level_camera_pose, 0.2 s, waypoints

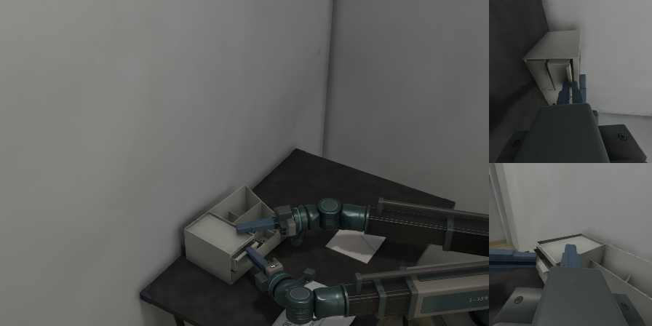R -16 1129 1356, -98 4 -20, -20 0 98, 0. L 9 1153 1284, -46 14 88, -11 -99 9, 5. Camera 1244, 0 56 83, 100 1 0
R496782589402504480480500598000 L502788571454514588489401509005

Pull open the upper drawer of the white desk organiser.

R496783589402504481481499598000 L508788567455513588489401509000
